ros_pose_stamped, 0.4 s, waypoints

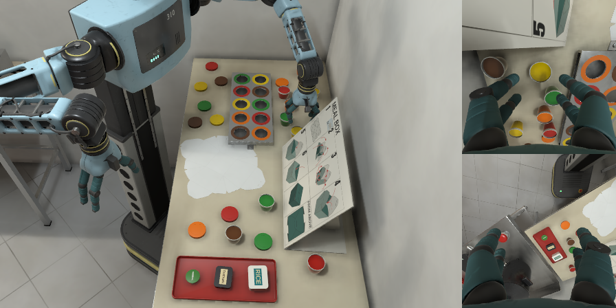R 269 -393 373, 0 0 -100, 0 100 0, 112, tips 19 -66 131, 19 66 131, -19 66 131, -19 -66 131. L 443 321 104, 0 0 -100, -85 -53 0, 59, tips 19 38 131, 19 -38 131, -19 -38 131, -19 37 131. Base. Camera 809 -693 1134, -36 54 -76, 83 56 0
right_pose: {position: {x: 0.2690, y: -0.3926, z: 0.3729}, orientation: {x: 0.000, y: -1.000, z: 0.001, w: 0.000}}
right_gripper: {position: 0.1117}
right_thumb: {thumb_x: 0.0186, thumb_y: -0.0659, thumb_z: 0.1311}
right_index: {index_x: 0.0186, index_y: 0.0657, index_z: 0.1312}
right_middle: {middle_x: -0.0186, middle_y: 0.0657, middle_z: 0.1312}
right_ring: {ring_x: -0.0186, ring_y: -0.0657, ring_z: 0.1312}
left_pose: {position: {x: 0.4433, y: 0.3208, z: 0.1044}, orientation: {x: -0.875, y: 0.484, z: 0.001, w: 0.001}}
left_gripper: {position: 0.0594}
left_thumb: {thumb_x: 0.0186, thumb_y: 0.0379, thumb_z: 0.1311}
left_index: {index_x: 0.0186, index_y: -0.0377, index_z: 0.1314}
left_middle: {middle_x: -0.0186, middle_y: -0.0377, middle_z: 0.1314}
left_ring: {ring_x: -0.0186, ring_y: 0.0374, ring_z: 0.1314}
base: {forward: 0.0000, left: 0.0000, turn_left: 0.000}

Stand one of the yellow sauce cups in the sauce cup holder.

right_pose: {position: {x: 0.2693, y: -0.3928, z: 0.3727}, orientation: {x: 0.000, y: -1.000, z: 0.001, w: 0.000}}
left_pose: {position: {x: 0.4432, y: 0.3168, z: 0.0672}, orientation: {x: -0.802, y: 0.598, z: -0.001, w: -0.002}}
left_gripper: {position: 0.0603}
left_thumb: {thumb_x: 0.0186, thumb_y: 0.0386, thumb_z: 0.1314}
left_index: {index_x: 0.0186, index_y: -0.0384, index_z: 0.1315}
left_middle: {middle_x: -0.0186, middle_y: -0.0384, middle_z: 0.1315}
left_ring: {ring_x: -0.0186, ring_y: 0.0382, ring_z: 0.1315}
base: {forward: -0.0001, left: 0.0000, turn_left: 0.000}
